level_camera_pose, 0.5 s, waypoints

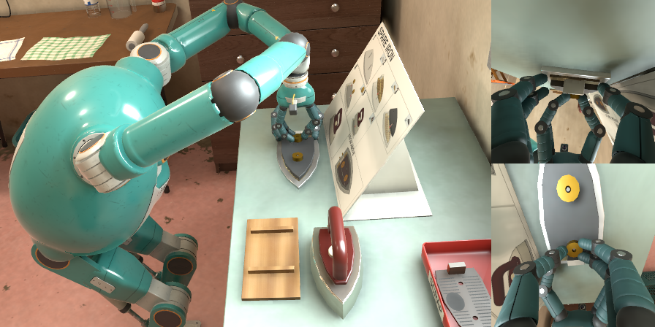R 57 787 1182, 0 100 1, -99 0 10, 15, tips 0 -17 145, 12 16 146, -12 14 146. L 55 806 1212, -8 60 -79, 100 6 -5, 76, tips 0 47 146, 12 -46 147, -12 -46 147. Base. Camera 830, -6 59 81, 100 9 0
R514697546500600501401500510015t500500500i500500500m500500500 L514701553492560421600506495076t500500500i500500500m500500500 B500500500

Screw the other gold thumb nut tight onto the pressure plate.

R514697545501600500470500595000t500514494i500489496m500490496 L513704553490561422599509494075t500499500
